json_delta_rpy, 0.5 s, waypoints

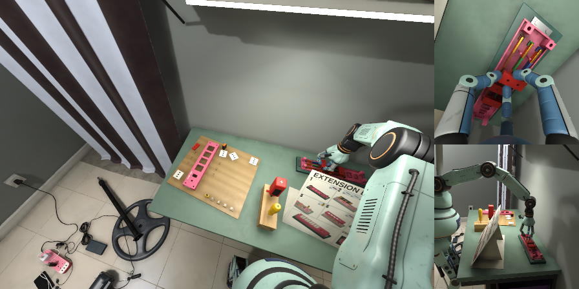R 603 -205 78, 0 2 -100, 100 0 0, 24, tips 0 -18 146, 18 11 147, -18 11 147. Base. Camera 40 231 803, 58 17 -79, 29 -96 0

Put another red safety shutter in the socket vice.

{"arm": {"position": {"x": 0.0, "y": 0.4, "z": -7.5}, "rotation": {"roll": -0.4, "pitch": -0.5, "yaw": -0.4}, "grip": 0.06, "thumb": {"thumb_x": 0.0, "thumb_y": 3.6, "thumb_z": -1.4}, "index": {"index_x": -6.7, "index_y": -2.4, "index_z": -2.7}, "middle": {"middle_x": 6.9, "middle_y": -1.9, "middle_z": -2.3}}, "base": {"forward": 0.0, "left": -0.1, "turn_left": 0.0}}
